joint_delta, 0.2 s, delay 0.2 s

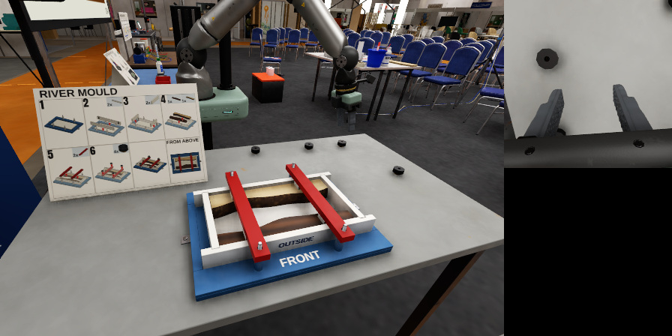R joints -65 44 -15 93 24 33 -52, 392 502 117, 10 20 -97, 100 -4 9, 54. Torso joints 582. Base. Camera 1080 -55 437, -81 24 -53, 27 96 3

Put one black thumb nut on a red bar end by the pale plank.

R445589502355421671500500 B500500500
